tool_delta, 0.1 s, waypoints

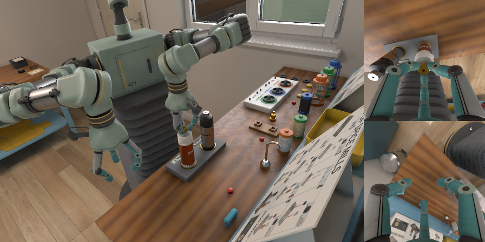R -218 445 463, 0 100 0, 53 0 85, 60, tips 0 -38 146, 33 19 146, -33 19 146. L -49 485 669, 0 100 2, -40 2 -92, 19, tips 0 16 146, 15 -10 146, -16 -9 146. Base. Camera 680, -6 56 82, 99 11 0

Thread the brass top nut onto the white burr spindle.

R500500500499501500501t500500500i501499500m500500500 L499500500501501551486t500491496i487508493m514505494 B500501500
